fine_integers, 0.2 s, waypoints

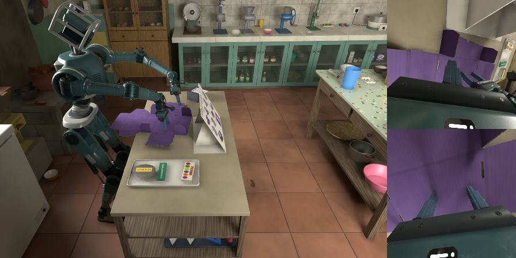R 494 23 16, 18 -2 -98, -13 -99 0, 70. L 573 185 93, 24 -52 -82, -11 -85 51, 0. Base. Camera 735 -1469 980, -3 83 -55, 100 3 -1
49401,2253,1645,31100,-1964,2795,7030,57349,18452,9294,25718,-533,3590,0,0,0,0

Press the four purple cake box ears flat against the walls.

49394,2176,1354,31046,-1948,2778,7036,55582,20801,10798,25673,-649,3128,0,12,12,-1
